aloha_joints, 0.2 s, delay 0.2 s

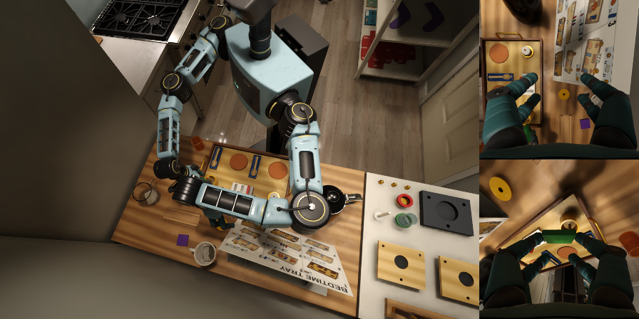R joints 80 -15 -91 49 -82 90 -37, 425 130 165, -28 5 -96, 15 -98 -9, 44, tips 19 -30 131, 19 30 131, -19 22 130, -19 -22 130. L joints 102 64 -99 111 -84 114 92, 382 332 281, -28 28 -92, 71 71 0, 61, tips 19 39 131, 19 -39 131, -19 -38 131, -19 39 131. Torso joints 767. Base. Camera 361 493 1035, -13 -38 -92, -86 50 -9
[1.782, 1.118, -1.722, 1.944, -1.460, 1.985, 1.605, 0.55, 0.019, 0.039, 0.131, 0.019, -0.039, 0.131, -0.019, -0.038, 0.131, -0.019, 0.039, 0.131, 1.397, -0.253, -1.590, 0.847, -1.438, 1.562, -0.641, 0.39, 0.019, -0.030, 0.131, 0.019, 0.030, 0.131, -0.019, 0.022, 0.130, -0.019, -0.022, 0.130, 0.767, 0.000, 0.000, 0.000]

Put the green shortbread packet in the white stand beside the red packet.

[1.781, 1.115, -1.721, 1.943, -1.460, 1.985, 1.607, 0.55, 0.019, 0.039, 0.131, 0.019, -0.039, 0.131, -0.019, -0.038, 0.131, -0.019, 0.038, 0.131, 1.437, -0.235, -1.645, 1.057, -1.541, 1.510, -1.100, 0.26, 0.019, -0.024, 0.130, 0.019, 0.022, 0.129, -0.019, 0.022, 0.130, -0.019, -0.022, 0.130, 0.767, 0.000, 0.000, 0.000]
